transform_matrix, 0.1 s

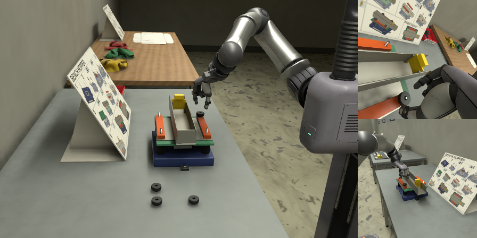R 414 -160 147, 0 0 -100, 49 -87 0, 23, tips 13 15 104, 12 64 105, 5 37 62, -8 33 55. Base. Camera 617 876 522, -12 -92 -38, -99 11 4
matrix: 0.869 0.495 0.002 0.414 0.495 -0.869 0.001 -0.160 0.003 0.000 -1.000 0.147; gripper: 0.023; thumb: 0.013 0.015 0.104; index: 0.012 0.064 0.105; middle: 0.005 0.037 0.062; ring: -0.008 0.033 0.055
base: 0.000 0.000 0.000

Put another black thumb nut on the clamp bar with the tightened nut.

matrix: 0.770 0.638 0.002 0.426 0.638 -0.770 0.002 -0.105 0.003 -0.001 -1.000 0.154; gripper: 0.024; thumb: 0.013 0.014 0.104
